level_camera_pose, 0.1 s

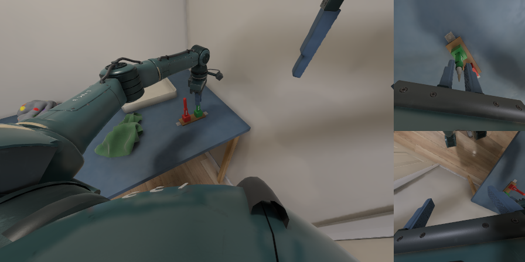R 202 93 176, 0 100 0, -94 0 34, 110. L 7 429 551, -1 100 0, -29 -1 -96, 21. Base. Head 20 50. Camera 534, 0 77 64, 100 0 0
R551523294500600500406500534110 L502607388499600500471499404021 B500500500 E500500

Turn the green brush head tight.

L502607388499600500518500402021 E499500
